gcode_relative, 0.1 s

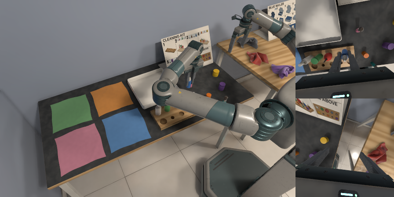R 612 -340 999, 0 0 -100, 0 -100 0, 128. L 566 156 958, 1 0 -100, -16 -99 0, 27. Base. Camera -34 849 1810, 56 -35 -75, -56 -83 -4

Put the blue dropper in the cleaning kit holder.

T2 G91 G1 X-5.3 Y9.5 Z-0.6 A0.0 B0.0 C0.0 S23.1
